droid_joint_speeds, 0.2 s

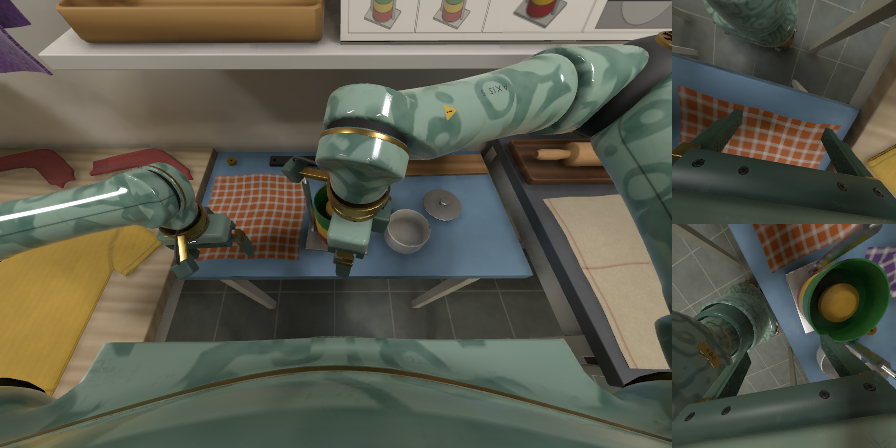R joints 100 17 -89 128 -125 109 -1, 316 -24 162, 0 1 -100, 97 -23 0, 98. L joints 66 64 -78 135 100 -106 106, 345 249 46, -1 0 -100, -5 100 0, 110. Torso joints 270. Base. Camera 160 0 507, 48 0 -88, -1 -100 0

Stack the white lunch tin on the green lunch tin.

[-0.05, 0.63, -0.09, 0.44, -0.08, -0.03, 0.11, 0.00, 0.00, 0.00, 0.00, 0.00, 0.00, 0.00, 0.00, 0.00, 0.000, 0.000, 0.000, 0.00]
